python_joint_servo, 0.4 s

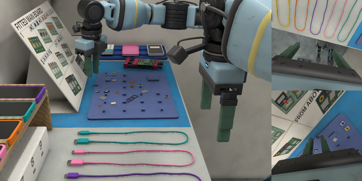R joints 121 24 -79 51 80 -97 61, 685 -257 57, 4 -4 -100, -57 -82 1, 24. L joints 137 54 -83 124 109 -101 72, 404 226 142, 0 0 -100, 0 -100 0, 110. Torso joints 340. Base. Camera 572 722 426, -3 -91 -41, -100 4 0
right.servo_j([2.117, 0.414, -1.380, 0.889, 1.395, -1.697, 1.070])
right.gripper.move(0.024)
left.servo_j([2.386, 0.941, -1.444, 2.165, 1.894, -1.759, 1.264])
left.gripper.move(0.110)
torso.move(0.340)
base.move(0.000, 0.000, 0.000)

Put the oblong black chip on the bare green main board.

right.servo_j([2.123, 0.355, -1.412, 0.756, 1.448, -1.686, 0.461])
left.servo_j([2.390, 0.940, -1.442, 2.163, 1.897, -1.762, 1.265])
torso.move(0.338)
